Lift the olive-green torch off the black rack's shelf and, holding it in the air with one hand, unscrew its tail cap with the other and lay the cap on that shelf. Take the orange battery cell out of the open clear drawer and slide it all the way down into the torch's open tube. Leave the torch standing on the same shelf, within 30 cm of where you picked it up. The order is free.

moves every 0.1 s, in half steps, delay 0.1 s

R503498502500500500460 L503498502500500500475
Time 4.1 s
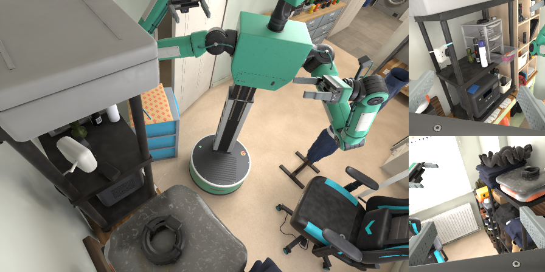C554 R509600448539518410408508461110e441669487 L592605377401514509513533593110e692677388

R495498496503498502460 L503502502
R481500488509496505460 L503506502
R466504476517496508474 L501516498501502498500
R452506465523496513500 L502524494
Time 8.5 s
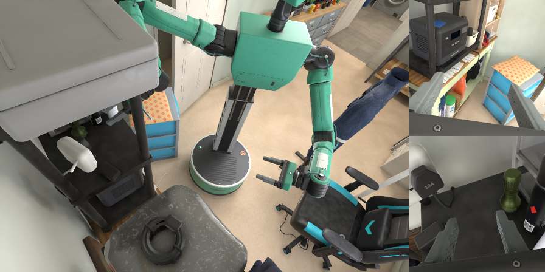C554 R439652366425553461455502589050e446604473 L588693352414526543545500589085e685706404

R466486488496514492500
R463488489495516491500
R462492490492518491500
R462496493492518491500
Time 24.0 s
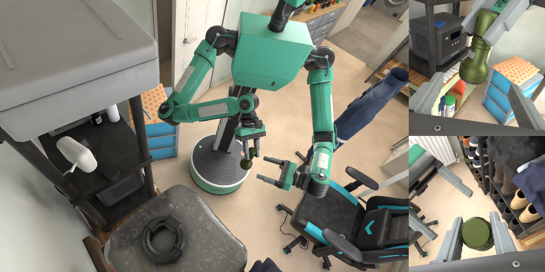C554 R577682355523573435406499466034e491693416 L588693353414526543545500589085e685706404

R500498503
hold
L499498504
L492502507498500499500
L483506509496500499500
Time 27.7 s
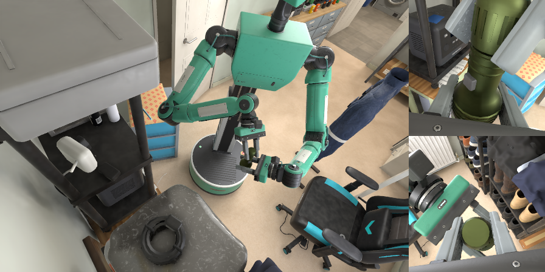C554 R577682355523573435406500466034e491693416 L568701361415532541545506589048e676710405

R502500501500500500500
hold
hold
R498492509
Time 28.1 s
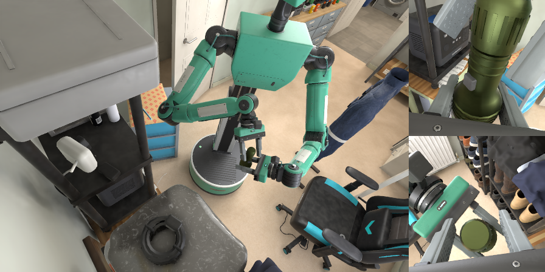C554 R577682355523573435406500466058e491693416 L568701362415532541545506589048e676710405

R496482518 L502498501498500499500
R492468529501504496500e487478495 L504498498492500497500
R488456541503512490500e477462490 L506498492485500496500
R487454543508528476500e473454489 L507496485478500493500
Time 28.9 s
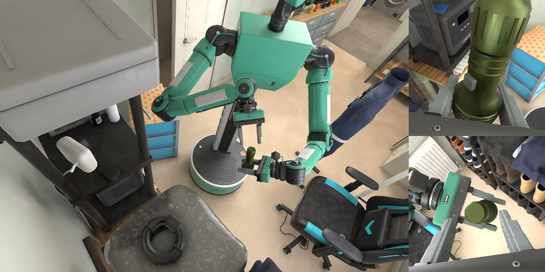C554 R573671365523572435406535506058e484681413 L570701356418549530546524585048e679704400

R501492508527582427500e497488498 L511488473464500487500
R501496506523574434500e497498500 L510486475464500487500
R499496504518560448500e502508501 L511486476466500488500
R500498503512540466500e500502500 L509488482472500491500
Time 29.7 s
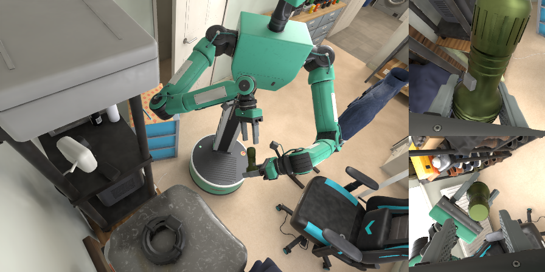C554 R573669366523573435466568565058e483679413 L573698347426567508551548571048e683696396

R502498504
hold
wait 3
R502496504
hold
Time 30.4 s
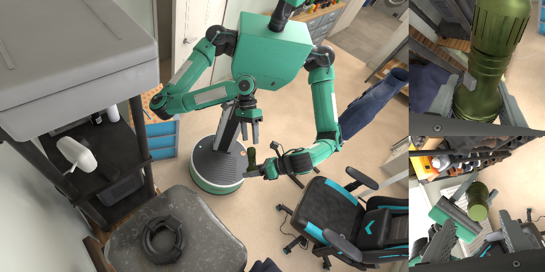C554 R573669366523573435467568565058e484679413 L573698347426567508551548571048e683696396

hold
R500500503 L502496501499496502500
R502506497 L498494499496486512500
R505516491 L498494496493474522500
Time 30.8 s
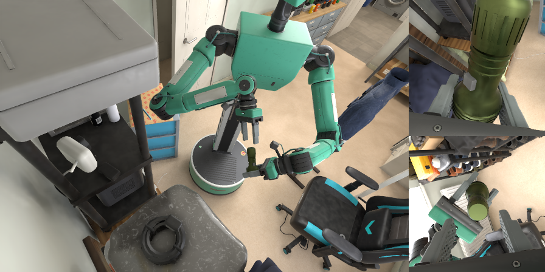C554 R573669366523573435467568565058e484679413 L573698347425566506549549572048e683697396

R509528482497500500500 L499492494489468530500
R511536473 L499490494488466531500e515558552
R512538469 L498488493488466531500e505560555
R511534470 L498490493489466530500
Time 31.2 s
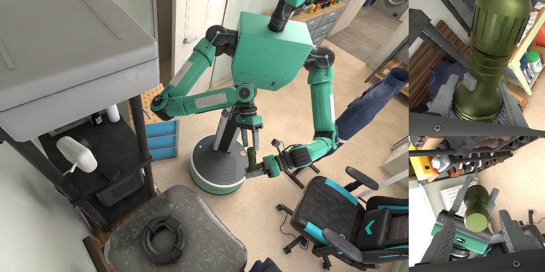C554 R575677360523572435467569565058e485683414 L572696345414547481517562576048e687709407

R509524479 L498490493489466530500
R507516488500500500460 L499490494491468528500
R504506495500500500460 L500492500492480519500
R502500501500500500460 L502496501497492508500
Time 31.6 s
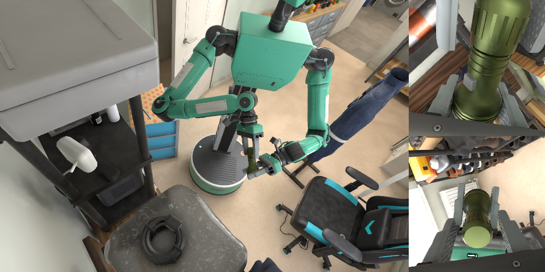C554 R576681356523573435467568565033e486685414 L572695343413528460489568573048e686719418

R500498503498500499467
R500498503496494505500 L500502503501504496500
R500498503488466531500e479464494 L499508512511532470500e512440433
R500496503479434560500 L501516521521566440500e504386378
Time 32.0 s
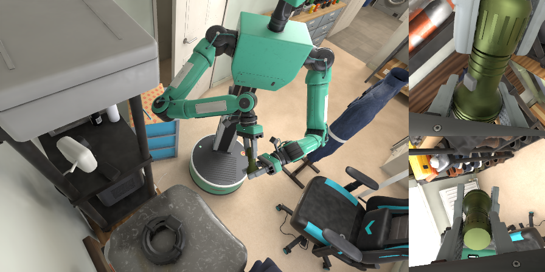C554 R577681357523572435456567559033e484683414 L572696344412535467499566575048e687716414

R499494502474416576500 L509518525526588421500e470352357
R499494502473408583500 L515518530531594415500e426348368
R498492503472408585500 L522508527528594415500e388348387
R498494509473410580500 L526502528529592418500e364356411
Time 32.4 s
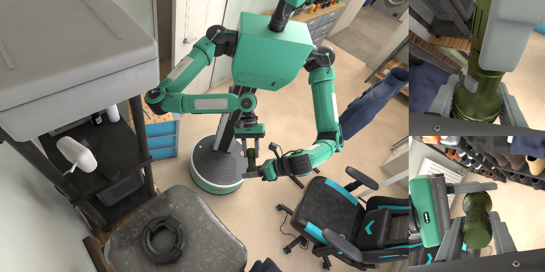C554 R577681356522572434405532504033e478667412 L574700348444578526573532561049e675687388

R498494509481438554500 L521494519520562445500
R499498507 L513492510510526475500
R505500504499494504500 L509494505
hold
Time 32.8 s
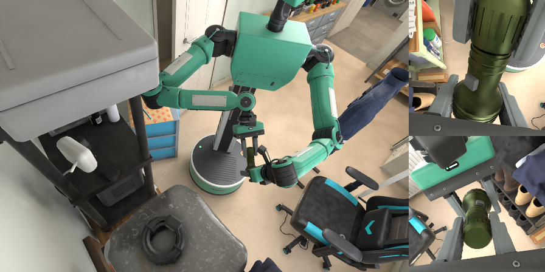C554 R576681357523572434403509476032e476661412 L576700350473585545591507540048e663675382

R504500501500498503510
hold
hold
hold
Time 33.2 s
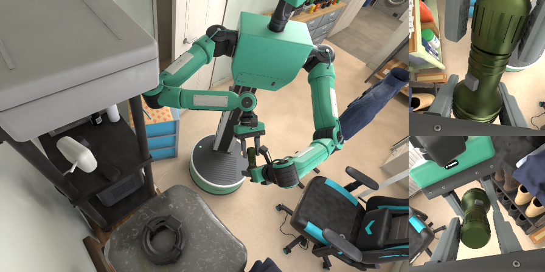C554 R576681356523572435403508476042e475661412 L577700350474585545592507539048e663675382

R503498502501504496500 L500498503498496503500
R505498504509534472500 L491498498488468529500
R505498504520566442500 L483494489479432560500
R508498503526586424500 L484488482474412579500e620634584
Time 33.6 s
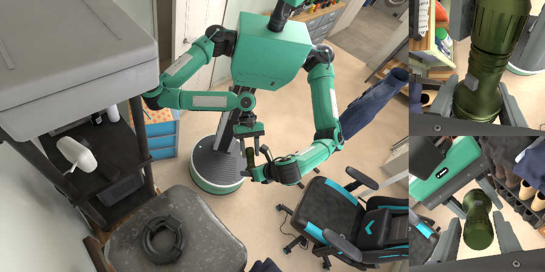C554 R576681356523572435403523491042e476663412 L575700349458584535583520551048e667678383

R508498503527590420500 L488480480473408583500e599644610
R503500502527590420500 L489478479473410583500e565644627
R498500503525586423460 L493474479473414580500e524640638
R496502502516560447460 L497480488480440555500
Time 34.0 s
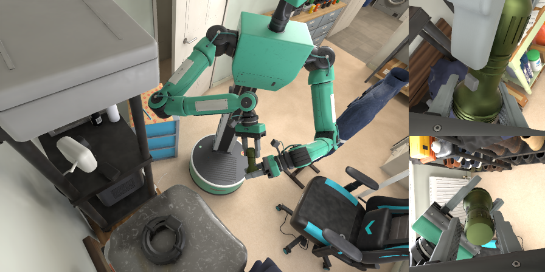C554 R577681357523572435453567558034e484681414 L572696344413539471504565576048e688713411

R497498500507526478466 L500488497490474525500
R500498497
R501502498499498502500 L502498501499500502500
R502500501492474524500 L500504510506524479500
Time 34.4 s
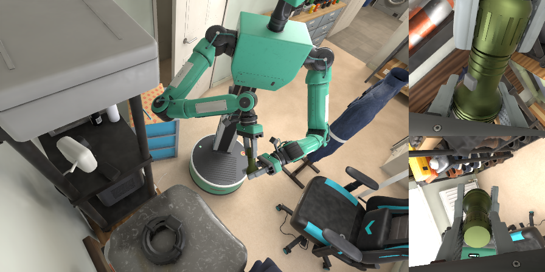C554 R576681356522572435466569564033e485684414 L572696343413529460489567573048e687718417

R502498504482442552500 L500510523517558450500e507398397
R502494501474418571500 L505512527524582427500e478362366
R499496502473410580500 L512516530527590420500e434354370
R498496503473408583500 L518512529530592417500e395354385
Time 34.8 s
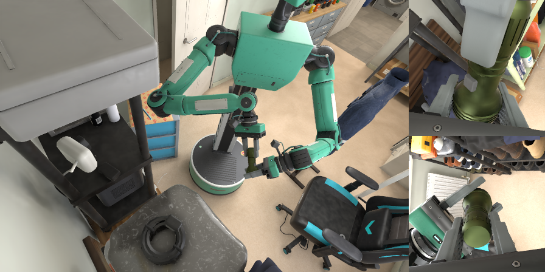C554 R577681356522572434422554532033e481676413 L573698346421562500542553574049e687702401

R499494504473408583500 L525506527530594417500
R499494504479430562500 L522498520523572434500
R501496506489464530500 L514492511510536465500
hold
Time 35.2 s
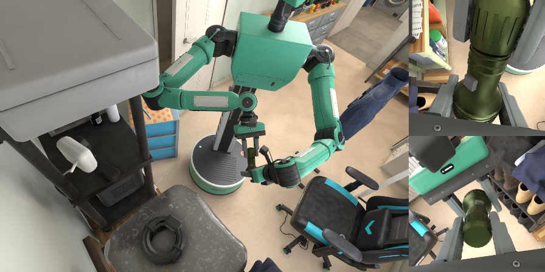C554 R576681356523572434403509476033e476661412 L576700350474585545592507540048e664674382

hold
R506500502499494507500 L506496502
R502502501490464533500
R499502502480434561500e490446497
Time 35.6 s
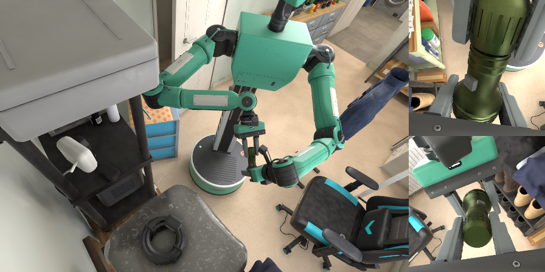C554 R577681357523572434406499466033e475659412 L577700350474586545592507540048e663674382

R499500502474416579500
R500498503473412583500
R500498503473412583500
R502498501471412582500
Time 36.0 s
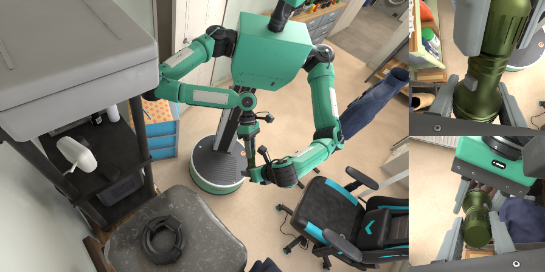C554 R576681357523572435458447426033e473646412 L577700350474586545592507540048e663674382

R502498501471412582500e501436498
R500498500471412582500
R499498502470412583500
R500498503470412583500e510432500
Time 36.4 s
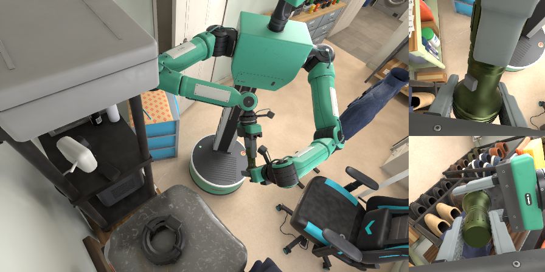C554 R576681357523572435532431435032e473636412 L577700350474586545591507540048e663673382

R502498501471412582500
R502496501473410583500
R502496501473412583500
R502498501470412583500e523430503
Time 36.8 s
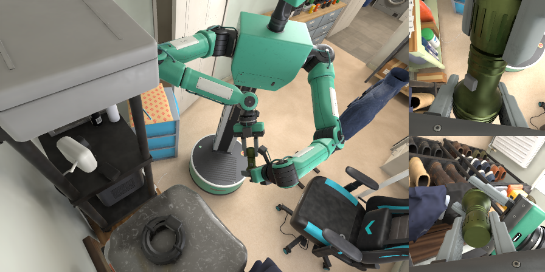C554 R576681357523572435594467498032e475619413 L577700350474585545592507540048e663674382

R502498501470412583500
R502496501470412583500
R502496501471412582500e536426506
R502496501470412583500
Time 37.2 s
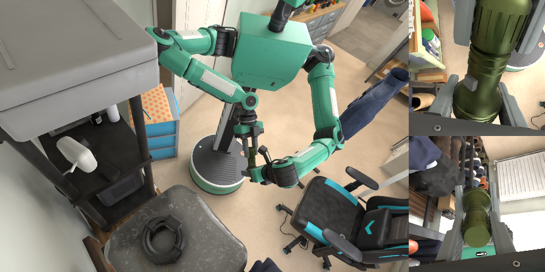C554 R576681357524572435577526558032e481604415 L577700350474585545592507539048e663674382

R502496501470412583500
R502496501472418577516e553426511
R502496501481448551500
R503498502491480521500
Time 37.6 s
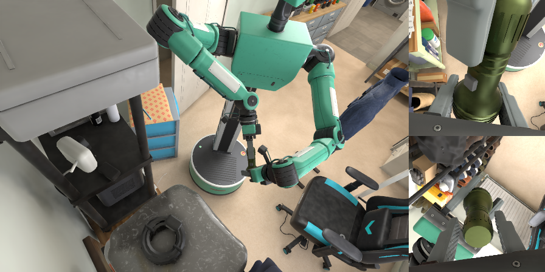C554 R576680357523572435515564576048e489590417 L577700350474586545592507539048e663674382

hold
R499498502502506494500
R500498503510536467500 L497496500498492509500e517500501
R501498506521570438500 L494496501495482516500e539504502
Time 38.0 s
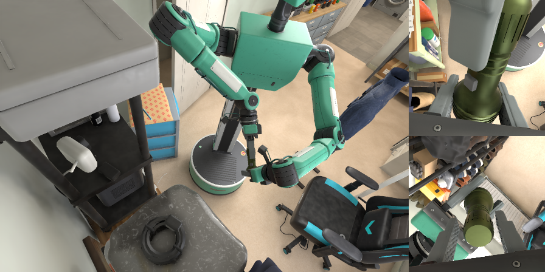C554 R576680357523572435526560575048e488592417 L576700350472585544591509541048e665674382

R501498506526586421500 L496496499494478521500
R502496504527588420500e460578486 L496496499494478521500
R502498504529590418500 L496496499494478521500
R502498504527590417500 L496494499491478521500
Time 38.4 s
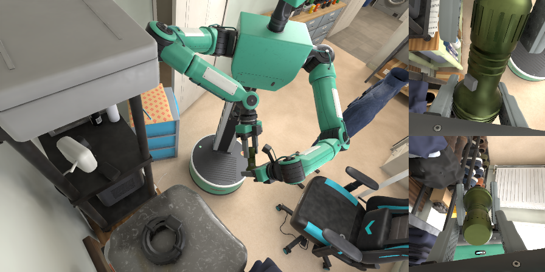C554 R576680357522573435589513545048e479608414 L575699349454582534581523554048e674678384

R500498503526590419500e477574490 L497494498493476522500
R500496503526588419500 L497494498494476521500
R502498504527590417500e481564495 L497496498494478521500
R501498506529590418500 L497496498492478519500
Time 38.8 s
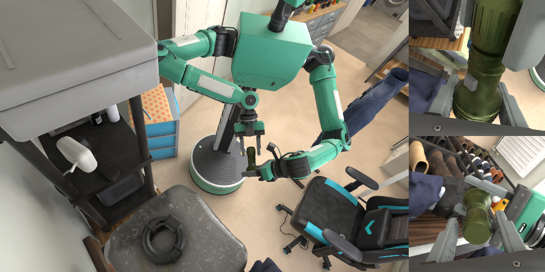C554 R576680357523572435587455480048e475622413 L574699348437575521566537565048e682685389

R502498504527590420500 L495494496492478519500
R500498503526588419500 L497492498492478519500
R500498503526590419500e491564498 L498496499496486515500
R499498504527590420500
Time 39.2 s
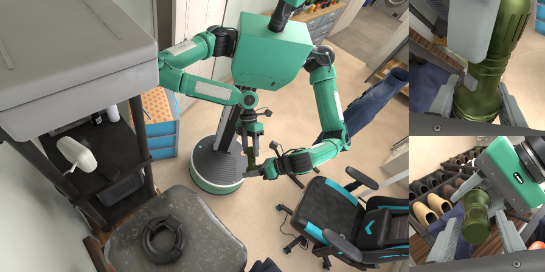C554 R576680358523572435520431431048e473635412 L573698347426567508551548571048e687691393

R502496504527590420500
R502498504526590419500 L500498503
R502498504526590419500e506564499
R501498506526590419500
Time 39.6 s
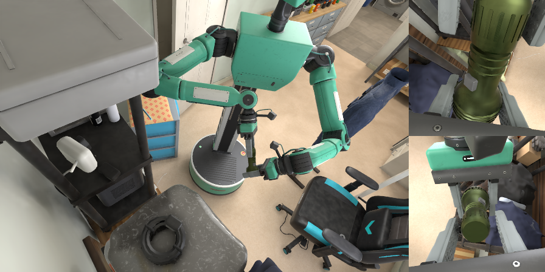C554 R576679358523572435439459433048e473648412 L573698347426567508551548572048e687691393

R502496504527590420500
R502498504527590420500e513562500
R502498504527590420500
R502498504526590419500
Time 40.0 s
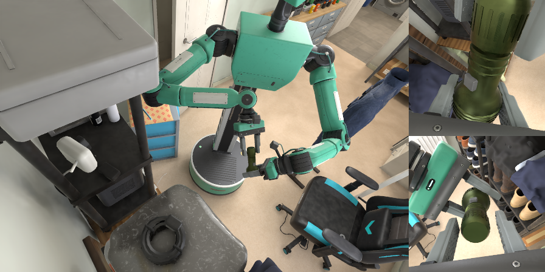C554 R576679358522573435403517485048e475661412 L573698347426567508551548571048e687691393

R502496504526590419500
R499496504525584426500
R502498504517554452500e516538502
R500500503505522481500
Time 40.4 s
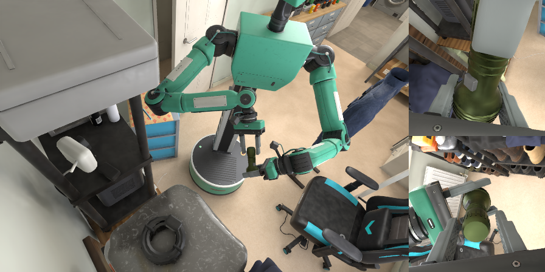C554 R576679359523573435429558540048e480674413 L573698347426567508551548571048e687691393

R502498501500504497500
hold
hold
R502496504
R502494504500500500460
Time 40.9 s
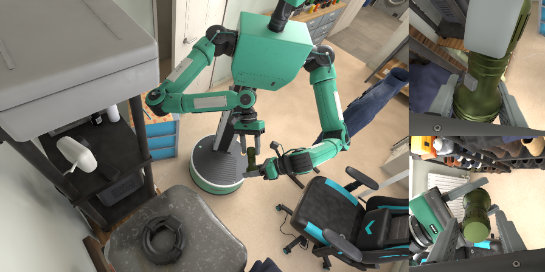C554 R576679358523572435431559541048e480674413 L573698347426567508551548571048e687691393

R500494503500500500460
R500496503500500500460
R500498503499500502490
R500498503498494506490
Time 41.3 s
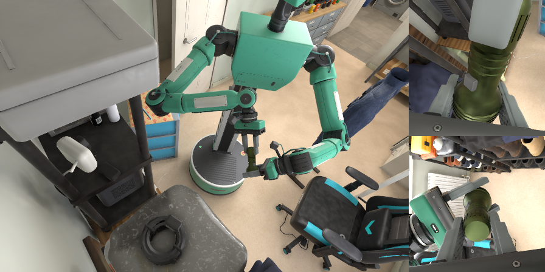C554 R576678358523572435431559542033e480673413 L573698347426567508551548572048e687691393

R500498503488464531490
R500496503478432561500
R499496504472414577500
R499496504471412582500
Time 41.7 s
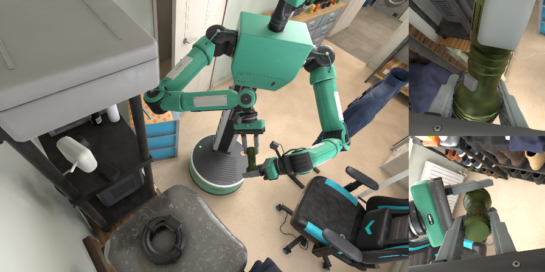C554 R576678358523572435408538510033e476665412 L573698347426567508551548572048e687691393

R500496503471410582500e482428496
R500496503471410582500
R499496502471412582500
R498496503471412582500
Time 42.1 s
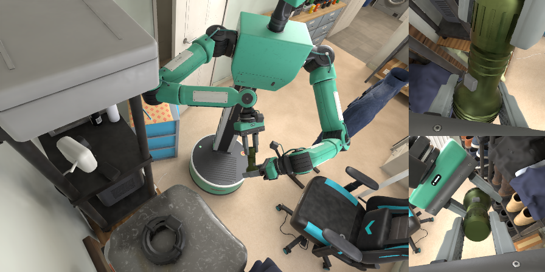C554 R576678359523572435418479447033e473651412 L573698347426567508551548572048e687691393

R498496503471412582500e492432501
R498496503471412582500
R499496502470412583500
R499494502470412583500
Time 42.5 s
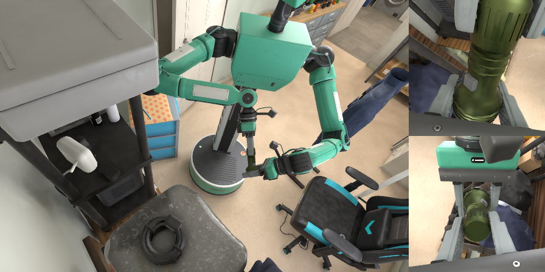C554 R576678359524573435488436424033e472638412 L573698347426567508551548572048e687691393

R499496502470412583500e504436501
R499494502469412582500
R499494502470410581500
R499496502471410582500e511436506
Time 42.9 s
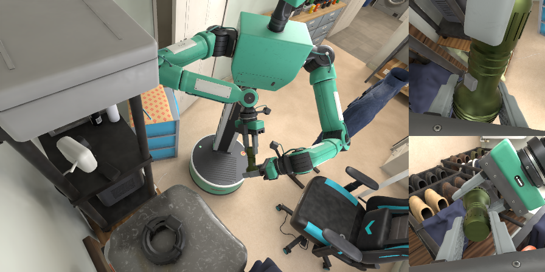C554 R576678359523573435568440457033e473625413 L573698347426567508551548572048e687691393

R499494502470412581500
R500494500469412582500
R502494501470412583500e522432504
R500494503471412582500
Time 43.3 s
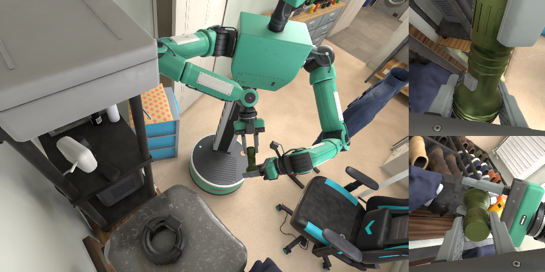C554 R576678359523572435597481514033e475616414 L573698347426567508550547572048e687691393

R500494503471412582500e531428509
R499494502472416577500
R499494502482446549500
R500496503492480519500
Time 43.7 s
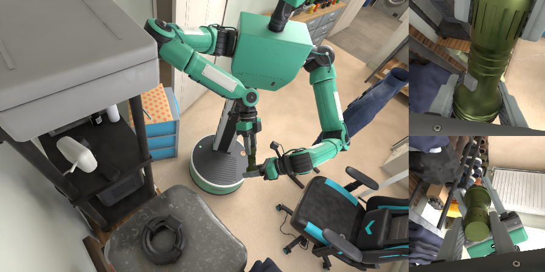C554 R576678359523573435558543569033e481599417 L573698347426567508551547572048e687691393

R499494504
R499492504
R498490506
R498494509
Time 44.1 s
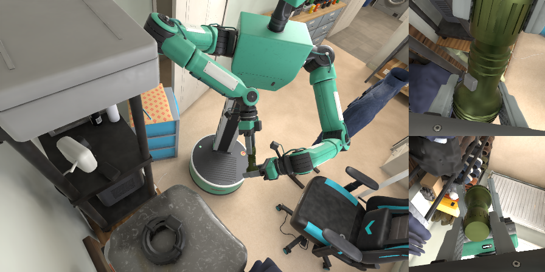C554 R575677359523572435554546570033e481598417 L573698347426567508551548572048e687691393

R501496508
hold
hold
hold
